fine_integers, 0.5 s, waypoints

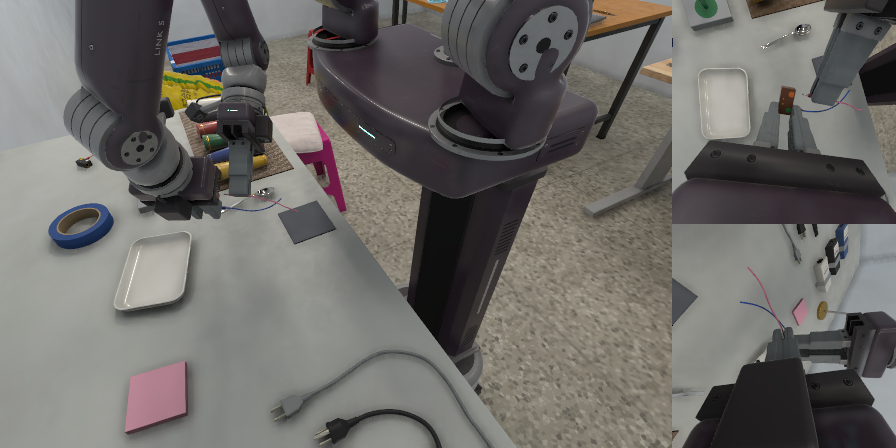R 329 -21 161, 36 66 -66, 30 59 75, 4. L 387 -6 156, -21 -44 -87, -89 45 -1, 17. Base. Camera 375 472 513, -28 -67 -68, -90 43 -5
32935,-2089,16133,6361,26046,11742,378,38738,-564,15586,14003,-22916,3823,1748,0,0,0

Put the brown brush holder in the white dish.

33481,-2480,15893,6322,26177,11775,0,38724,-562,15582,14003,-22915,3824,0,0,3,1
